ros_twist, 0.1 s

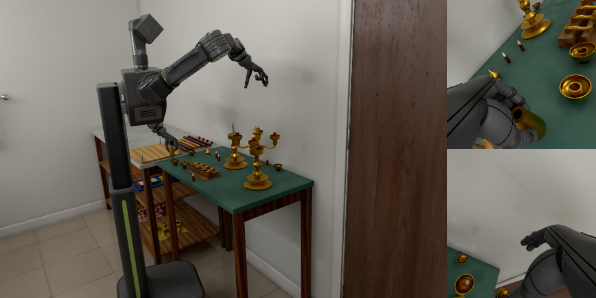R 561 -92 483, 0 0 -100, 100 0 0, 81, tips 13 -11 103, 20 89 104, 5 90 105, -8 34 56, -18 33 50. L 209 442 68, -5 -17 -98, -97 26 0, 21, tips 12 -21 104, 20 -55 105, 6 -56 105, -8 -33 50, -18 -33 45. Base. Camera -88 -1663 695, 27 92 -29, 95 -30 -6

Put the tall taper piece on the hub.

right_twist: {linear: {x: 0.000, y: 0.000, z: 0.000}, angular: {x: 0.00, y: 0.00, z: 0.00}}
right_gripper: {position: 0.081}
right_thumb: {thumb_x: 0.000, thumb_y: 0.000, thumb_z: 0.000}
right_index: {index_x: 0.000, index_y: 0.000, index_z: 0.000}
right_middle: {middle_x: 0.000, middle_y: 0.000, middle_z: 0.000}
right_ring: {ring_x: 0.000, ring_y: 0.000, ring_z: 0.000}
right_little: {little_x: 0.000, little_y: 0.000, little_z: 0.000}
left_twist: {linear: {x: 0.108, y: -0.106, z: 0.139}, angular: {x: 0.19, y: 0.00, z: -0.04}}
left_gripper: {position: 0.006}
left_thumb: {thumb_x: 0.000, thumb_y: 0.000, thumb_z: 0.000}
left_index: {index_x: 0.000, index_y: 0.000, index_z: 0.000}
left_middle: {middle_x: 0.000, middle_y: 0.000, middle_z: 0.000}
left_ring: {ring_x: 0.000, ring_y: 0.000, ring_z: 0.000}
left_little: {little_x: -0.004, little_y: -0.010, little_z: -0.011}
cmd_vel: {linear: {x: 0.000, y: 0.000}, angular: {z: 0.00}}
